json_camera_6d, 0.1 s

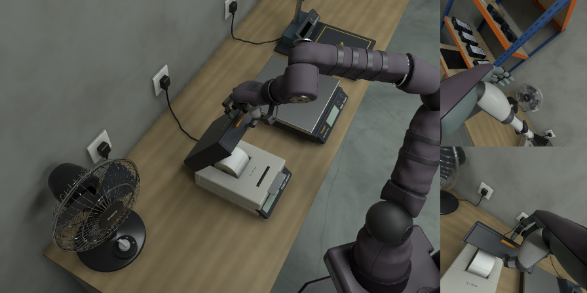R 54 -72 1079, -13 51 85, -83 -52 19, 22, tips 15 16 139, 15 68 139, 7 37 66, -9 36 58, -23 35 52. L 129 323 564, -43 -64 64, 89 -44 15, 114, tips 15 24 137, 21 -109 141, 4 -109 141, -13 -110 136, -28 -111 118. Camera 1136, 1 -58 -81
{"right": {"position": [0.054, -0.072, 1.079], "rotation": [-0.540, 0.678, -0.498, -0.831, -0.524, 0.187], "gripper": 0.022, "thumb": [0.015, 0.016, 0.139], "index": [0.015, 0.068, 0.139], "middle": [0.007, 0.037, 0.066], "ring": [-0.009, 0.036, 0.058], "little": [-0.023, 0.035, 0.052]}, "left": {"position": [0.129, 0.323, 0.564], "rotation": [-0.179, -0.630, -0.755, 0.887, -0.436, 0.153], "gripper": 0.114, "thumb": [0.015, 0.024, 0.137], "index": [0.021, -0.109, 0.141], "middle": [0.004, -0.109, 0.141], "ring": [-0.013, -0.110, 0.136], "little": [-0.028, -0.111, 0.118]}}

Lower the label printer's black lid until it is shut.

{"right": {"position": [0.073, -0.057, 1.083], "rotation": [-0.601, 0.646, -0.470, -0.784, -0.592, 0.188], "gripper": 0.016, "thumb": [0.015, 0.020, 0.139], "index": [0.015, 0.063, 0.139], "middle": [0.007, 0.037, 0.066], "ring": [-0.009, 0.036, 0.058], "little": [-0.023, 0.035, 0.052]}, "left": {"position": [0.129, 0.322, 0.564], "rotation": [-0.179, -0.630, -0.756, 0.887, -0.436, 0.153], "gripper": 0.114, "thumb": [0.015, 0.024, 0.137], "index": [0.021, -0.109, 0.141], "middle": [0.004, -0.109, 0.141], "ring": [-0.013, -0.110, 0.136], "little": [-0.028, -0.111, 0.118]}}
